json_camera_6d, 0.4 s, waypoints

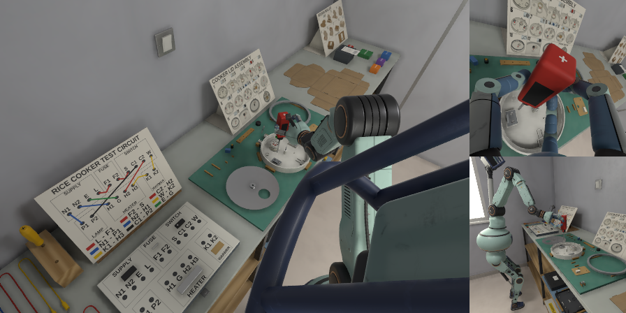R 209 -129 1115, -29 -40 87, 95 -21 22, 36, tips 0 -36 147, 14 16 143, -13 16 142. Base. Camera 967, 4 -67 -74
{"arm": {"position": [0.209, -0.129, 1.115], "rotation": [-0.094, -0.894, -0.439, 0.954, -0.207, 0.219], "gripper": 0.036, "thumb": [0.000, -0.036, 0.147], "index": [0.014, 0.016, 0.143], "middle": [-0.013, 0.016, 0.142]}, "base": [0.000, 0.000, 0.000]}

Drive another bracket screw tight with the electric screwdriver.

{"arm": {"position": [0.276, -0.190, 1.167], "rotation": [-0.026, -0.899, -0.436, 0.985, -0.096, 0.140], "gripper": 0.021, "thumb": [0.000, -0.019, 0.143], "index": [0.014, 0.008, 0.141], "middle": [-0.010, 0.006, 0.139]}, "base": [0.000, 0.000, 0.000]}
